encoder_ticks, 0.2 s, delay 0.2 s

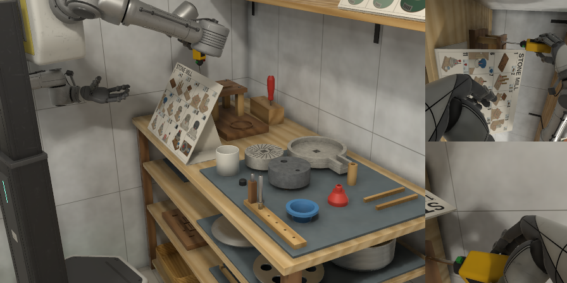R joints 59 35 -68 106 31 -48 -15, 689 38 1112, 71 -1 -70, -2 100 -4, 36, tips 14 21 134, 24 73 134, 6 74 134, -12 74 131. L joints -41 13 -15 132 101 -39 40, 294 63 1035, 20 -85 49, -84 11 53, 104, tips 9 10 133, 25 -112 135, 6 -113 135, -11 -113 131. Torso joints 888. Base. Camera -582 -1577 1520, 59 72 -37, 76 -65 -3
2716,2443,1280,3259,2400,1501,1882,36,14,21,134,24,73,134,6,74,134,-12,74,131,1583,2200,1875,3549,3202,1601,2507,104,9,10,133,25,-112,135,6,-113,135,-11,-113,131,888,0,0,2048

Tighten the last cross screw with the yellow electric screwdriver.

2721,2457,1275,3260,2430,1528,1859,21,21,69,115,22,49,126,6,62,131,-11,68,130,1583,2200,1874,3550,3201,1601,2508,104,9,10,133,25,-112,135,6,-113,135,-11,-113,131,888,0,0,2048
